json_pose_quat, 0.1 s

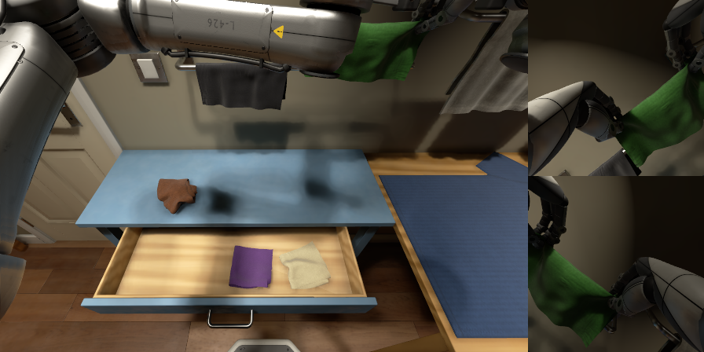R 648 -311 1296, 59 6 -80, 79 14 60, 0, tips 18 45 134, 25 59 136, 7 60 135, -11 54 132. L 647 -126 1295, 60 -6 -80, -79 14 -60, 0, tips 18 -46 133, 25 -60 135, 6 -60 134, -11 -56 131. Base. Head 0 47. Camera 135 -3 1412, 68 0 -73, 0 -100 0
{"right": {"position": [0.648, -0.311, 1.296], "rotation": [0.216, 0.615, 0.723, 0.228], "gripper": 0.000, "thumb": [0.018, 0.045, 0.134], "index": [0.025, 0.059, 0.136], "middle": [0.007, 0.060, 0.135], "ring": [-0.011, 0.054, 0.132]}, "left": {"position": [0.647, -0.126, 1.295], "rotation": [0.217, -0.616, 0.722, -0.228], "gripper": 0.000, "thumb": [0.018, -0.046, 0.133], "index": [0.025, -0.060, 0.135], "middle": [0.006, -0.060, 0.134], "ring": [-0.011, -0.056, 0.131]}, "base": [0.000, 0.000, 0.000], "head": [-0.001, 0.820]}

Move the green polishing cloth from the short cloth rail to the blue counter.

{"right": {"position": [0.637, -0.309, 1.298], "rotation": [0.212, 0.616, 0.724, 0.226], "thumb": [0.019, 0.054, 0.130], "index": [0.024, 0.051, 0.133], "middle": [0.007, 0.057, 0.134], "ring": [-0.011, 0.053, 0.132]}, "left": {"position": [0.636, -0.123, 1.297], "rotation": [0.214, -0.617, 0.725, -0.219], "thumb": [0.018, -0.053, 0.131], "index": [0.024, -0.055, 0.133], "middle": [0.006, -0.058, 0.134]}, "head": [-0.003, 0.821]}
